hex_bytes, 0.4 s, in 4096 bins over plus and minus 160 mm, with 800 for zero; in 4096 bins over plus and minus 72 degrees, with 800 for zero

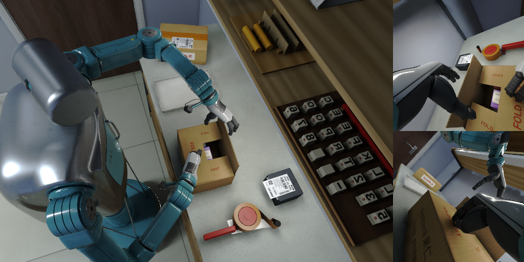R 38 1034 455, 21 81 54, 28 -58 76, 0, tips 14 46 122, 21 56 126, 4 55 125. L 125 914 533, -1 100 -3, -92 0 39, 86, tips 15 6 124, 21 -95 125, 4 -96 125. Base. Camera 1161, 4 87 49, 100 -4 0

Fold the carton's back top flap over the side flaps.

800800800800800800CEF8097BE80180080080080080080073B7E48967DD80C5DF3C38017C77FB7FF7CE7F28017E47F7800800800
